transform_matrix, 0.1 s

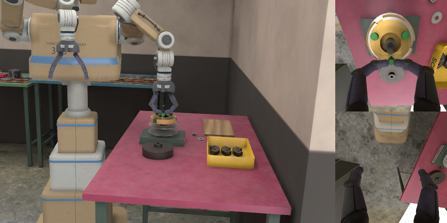R 284 7 280, 0 0 -100, 0 100 0, 126, tips 0 -74 146, 0 74 147. L 340 402 131, 0 0 -100, 18 98 0, 9, tips 0 13 130, 0 -12 131. Base. Camera 1871 270 513, -97 10 -23, 9 100 3
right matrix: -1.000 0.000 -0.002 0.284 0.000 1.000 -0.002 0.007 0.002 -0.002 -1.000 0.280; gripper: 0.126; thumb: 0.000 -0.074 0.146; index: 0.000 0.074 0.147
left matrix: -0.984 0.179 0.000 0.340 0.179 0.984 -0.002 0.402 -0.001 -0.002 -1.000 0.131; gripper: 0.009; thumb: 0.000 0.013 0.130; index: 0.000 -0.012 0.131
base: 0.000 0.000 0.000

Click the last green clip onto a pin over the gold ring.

right matrix: -1.000 0.000 -0.003 0.284 0.000 1.000 -0.002 0.007 0.003 -0.002 -1.000 0.280
left matrix: -0.984 0.179 0.000 0.340 0.179 0.984 -0.002 0.402 -0.001 -0.002 -1.000 0.125; gripper: 0.000; thumb: 0.000 -0.006 0.116; index: 0.000 0.017 0.107
